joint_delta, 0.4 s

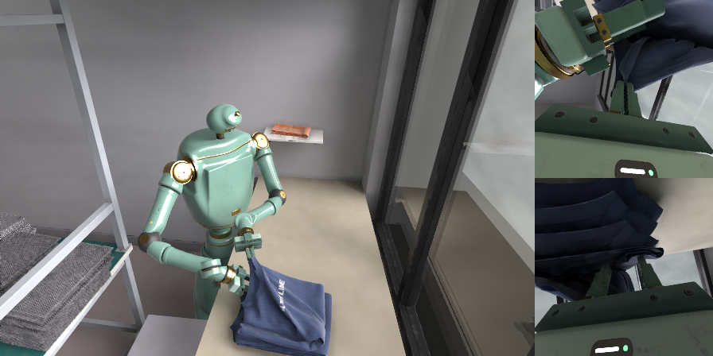R joints 27 48 -36 94 97 -45 -32, 530 -222 886, 51 65 -57, -79 62 0, 47. L joints 51 -8 -79 83 -6 -65 87, 505 -217 996, 83 -50 -24, 52 85 1, 3. Torso joints 361. Base. Camera 1209 -857 1877, -62 63 -47, 71 70 1

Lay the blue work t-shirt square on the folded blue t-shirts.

R500499500498501500498490 L500500500500500500500502 B500500500
